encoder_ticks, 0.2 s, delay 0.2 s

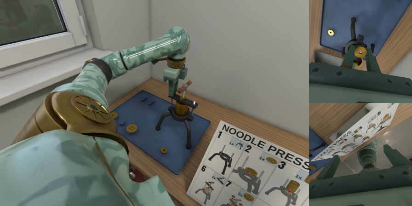R joints 121 8 -100 79 -98 109 -146, 457 2 1227, 0 0 -100, 0 -100 0, 110. L joints 45 73 -28 100 129 -135 -170, 408 476 1093, 0 0 -100, 85 52 0, 27. Torso joints 409. Base. Camera 86 74 1456, 38 66 -64, 87 -50 0
3422,2140,908,2950,937,3283,385,110,2560,2875,1732,3186,3519,515,116,27,409,0,0,2048

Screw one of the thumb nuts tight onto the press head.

3422,2140,907,2950,937,3283,384,110,2559,2876,1731,3187,3518,518,120,40,409,0,0,2048
